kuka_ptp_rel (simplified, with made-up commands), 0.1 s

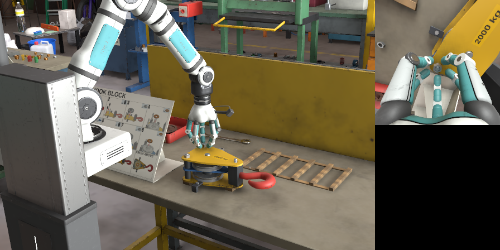R joints 20 24 119 0 37 -168, 485 -155 118, 0 0 -100, -85 53 0, 36, tips 0 -26 146, 25 -8 146, 15 21 146, -16 21 146, -25 -8 146. Torso joints 697. Base. Camera -907 -1144 833, 74 57 -35, 59 -80 -4

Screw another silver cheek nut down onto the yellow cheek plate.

PTP_REL {A1 0.02, A2 0.10, A3 -0.09, A4 -0.04, A5 0.01, A6 0.19}
GRIP(35.3)
SET_thumb({thumb_x 0.0, thumb_y 2.1, thumb_z 0.0})
SET_index({index_x -1.3, index_y 1.0, index_z 0.3})
SET_middle({middle_x -0.9, middle_y -1.6, middle_z 0.0})
SET_ring({ring_x 1.0, ring_y -1.4, ring_z 0.0})
SET_little({little_x 1.4, little_y 0.6, little_z 0.0})
